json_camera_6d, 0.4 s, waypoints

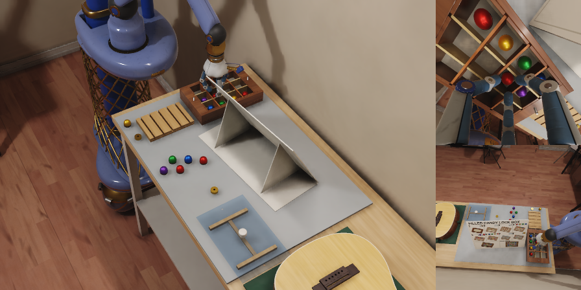R -7 -207 2050, 0 68 73, -70 52 -49, 31, tips 0 -24 147, 20 11 146, -20 12 147. Base. Camera 1441, 0 -68 -73
{"arm": {"position": [-0.007, -0.207, 2.050], "rotation": [0.712, 0.512, -0.480, -0.702, 0.520, -0.487], "gripper": 0.031, "thumb": [0.000, -0.024, 0.147], "index": [0.020, 0.011, 0.146], "middle": [-0.020, 0.012, 0.147]}, "base": [0.000, 0.000, 0.000]}

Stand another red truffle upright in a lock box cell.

{"arm": {"position": [-0.008, -0.215, 2.041], "rotation": [0.712, 0.512, -0.480, -0.702, 0.520, -0.487], "gripper": 0.032, "thumb": [0.000, -0.024, 0.147], "index": [0.021, 0.012, 0.146], "middle": [-0.020, 0.012, 0.147]}, "base": [0.000, 0.000, 0.000]}
